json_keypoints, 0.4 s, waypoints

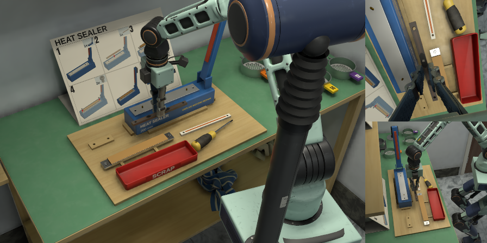R 504 208 874, 0 -1 -100, -97 -24 0, 13. Camera -561 508 1806, 70 -25 -66, -32 -95 2
{"arm": {"points": [503.7, 209.5, 993.8, 520.0, 212.3, 873.9, 488.2, 204.4, 873.8]}}

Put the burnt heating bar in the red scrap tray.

{"arm": {"points": [382.8, 269.2, 959.6, 392.6, 270.9, 839.6, 372.9, 266.3, 839.6]}}
